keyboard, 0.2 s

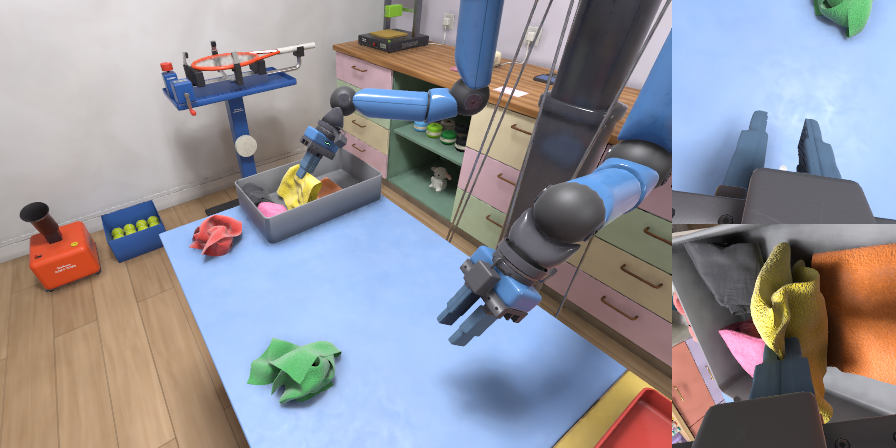R -107 513 884, -53 77 -36, 64 64 43, 4. L 163 466 338, -52 85 -13, -24 0 97, 28. Base. Camera 607, -2 62 79, 100 3 0

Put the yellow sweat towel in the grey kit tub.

R> d8 f2 w6 i1 l2 z2
